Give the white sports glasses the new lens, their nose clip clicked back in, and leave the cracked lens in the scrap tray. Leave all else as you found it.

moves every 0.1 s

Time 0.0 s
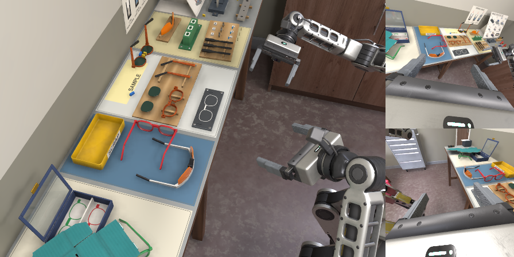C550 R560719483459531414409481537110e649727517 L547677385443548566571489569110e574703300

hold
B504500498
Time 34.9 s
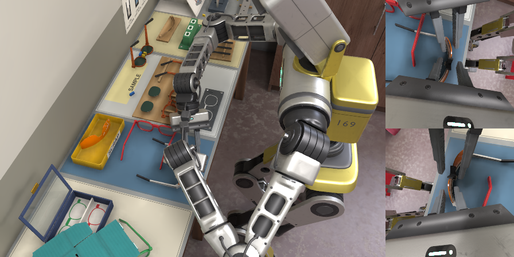C550 R501752433511583445402500481022e521708531 L500750423514586550596500472034e530726339

R501477502 L500474496
R503473503501500500500 L501469492499500500500
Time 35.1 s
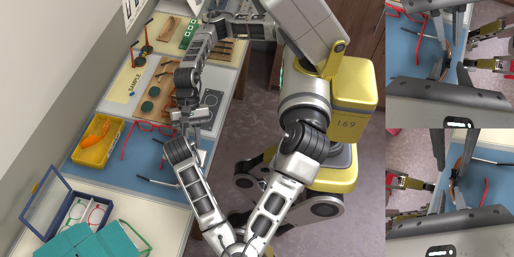C550 R502746433511583445402500481022e520706531 L500743422514586549596500472034e528725339

R507469508503500501500 L502466482497500501500
R513467512505500501540 L504466471495500501540
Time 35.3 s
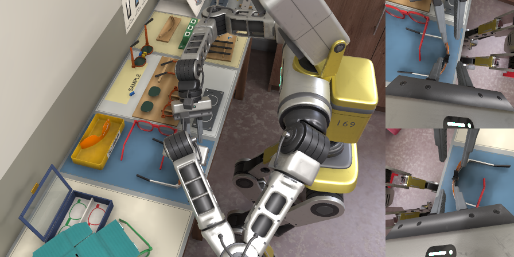C550 R504739435510585448402500481022e520702532 L501735417513587547596500472034e527721337

R519467517507500501540 L505469463494500501540
R523469519509500501540 L505473460494500501540
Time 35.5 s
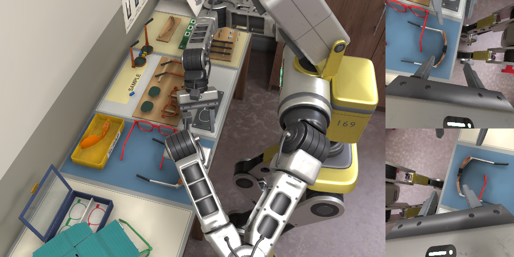C550 R507734438509587451402500481061e520697534 L502730411513589544596500473070e528715333

R523473520509500502540 L505476460494500502540
R521478519508500501539 L504479463494500501500e523461475
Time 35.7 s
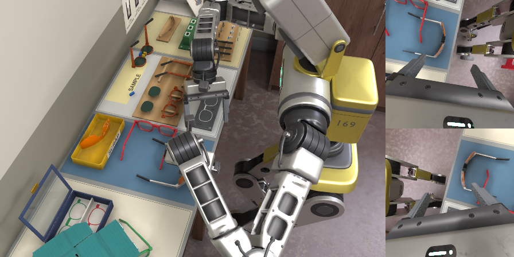C550 R512728442508590457402499481100e520691536 L503725402511591540596500473109e532708328

R516484515506500501500 L503485471496500501500
R510489510505500501500 L502490481497500501500
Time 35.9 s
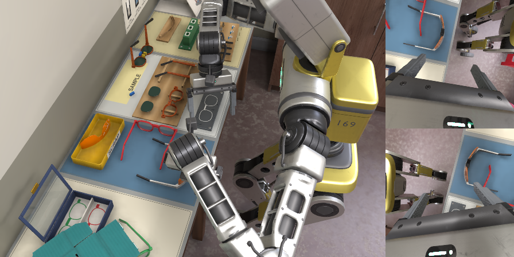C550 R516724446507592461402499481110e520687538 L503721396510592537596500473110e537700323

R505495505 L501495490
hold
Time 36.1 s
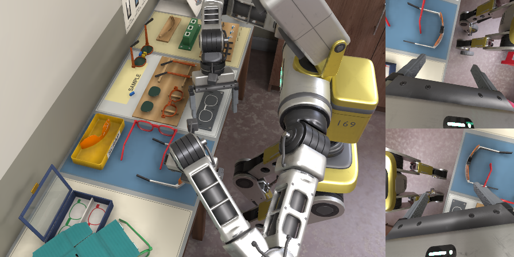C550 R517723447506593463402499481110e521686538 L504720393510593536596500472110e539697322

hold
hold
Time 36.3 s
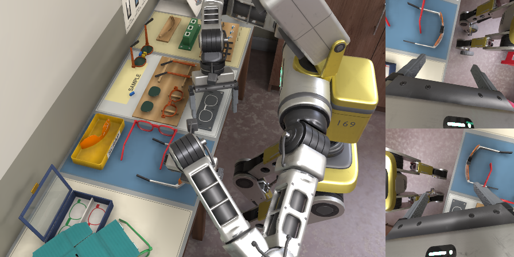C550 R517723447507593463402500481110e521686538 L503720393510593536596500472110e539697322

hold
hold
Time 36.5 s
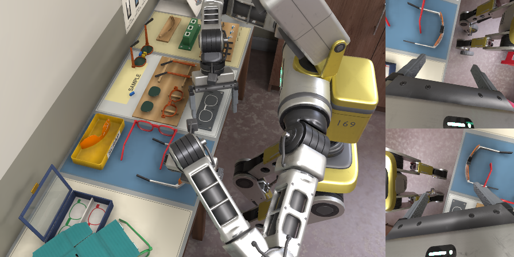C550 R517723447507593463402500481110e521686538 L503720393510593536596500473110e539697322

hold
hold
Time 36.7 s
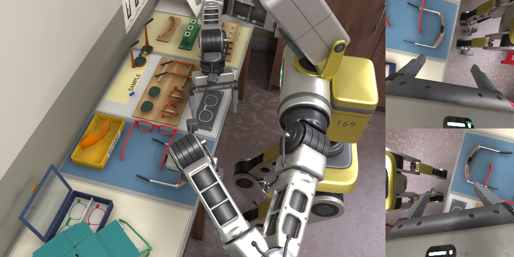C550 R517723447507593463402500481110e521686538 L503720393510593536596500473110e539697322

hold
hold
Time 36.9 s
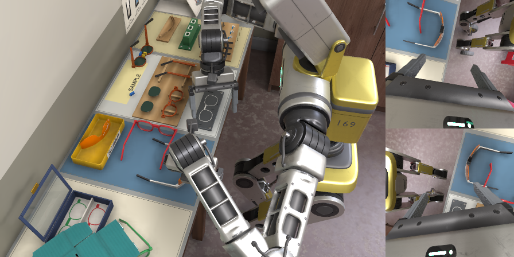C550 R517723447507593463402500481110e521686538 L503720393510593536596500473110e539697322

done
